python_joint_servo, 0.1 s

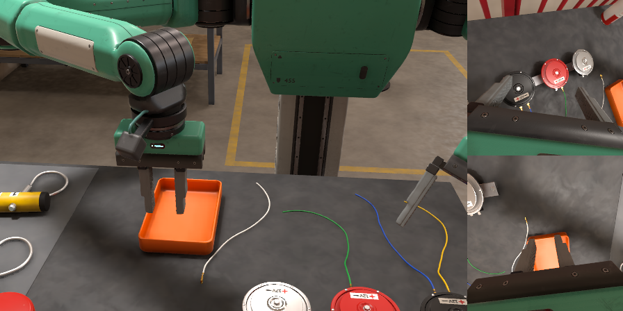R joints 95 51 -91 105 -86 93 -127, 570 -260 983, -1 -1 -100, 3 -100 1, 32. L joints 76 41 -69 103 -101 67 -148, 656 101 1004, 35 -48 -80, -51 -82 27, 110. Torso joints 598. Camera 1136 -127 1399, -86 -6 -51, -7 100 1
right.servo_j([1.652, 0.889, -1.584, 1.840, -1.508, 1.615, -2.215])
right.gripper.move(0.032)
left.servo_j([1.333, 0.722, -1.212, 1.795, -1.756, 1.167, -2.591])
left.gripper.move(0.110)
torso.move(0.598)

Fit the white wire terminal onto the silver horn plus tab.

right.servo_j([1.607, 0.813, -1.620, 1.820, -1.552, 1.547, -2.161])
left.servo_j([1.247, 0.772, -1.193, 1.806, -1.760, 1.027, -2.732])
torso.move(0.599)
